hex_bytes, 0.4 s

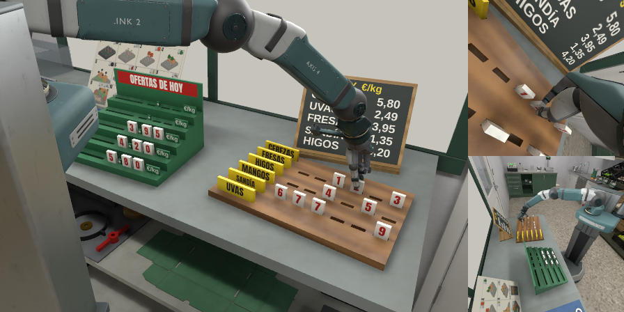R 333 519 789, 6 94 -33, 62 22 75, 0, tips 15 36 124, 16 57 126, 6 43 73. Base. Camera 567, 1 49 87, 100 -2 0

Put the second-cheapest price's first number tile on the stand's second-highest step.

89A7DC78E7F27F37D4FFF80D8177FC8057F38078018027DB800800800
